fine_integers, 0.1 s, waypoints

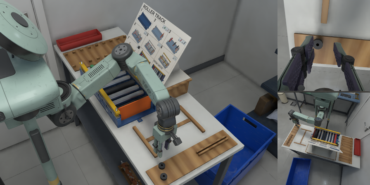R 540 -321 104, 0 1 -100, 100 10 0, 37. Base. Camera 86 -857 1076, 38 62 -68, 86 -52 1
53997,-32120,10369,-21060,-23226,-57,3714,0,0,0

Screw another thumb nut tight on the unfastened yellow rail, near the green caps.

52556,-34710,6693,-19879,-24374,56,3715,-15,-51,1
